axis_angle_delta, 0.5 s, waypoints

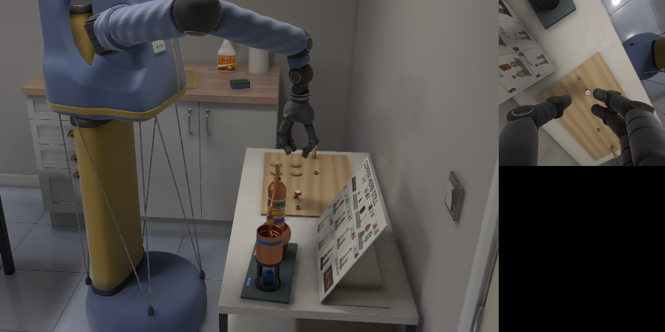R 713 -170 237, 1 5 -100, -92 39 1, 35, tips 0 -29 176, 15 28 178, -15 28 178. Base. Camera 1087 -1845 994, -28 86 -43, 95 32 2

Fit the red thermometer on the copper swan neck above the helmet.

position: -0.3 6.3 -14.4; rotation: -0.29 0.05 -0.96 9.8; gripper: 3.5; thumb: 0.0 0.0 0.0; index: 0.0 0.0 0.0; middle: 0.0 0.0 0.0
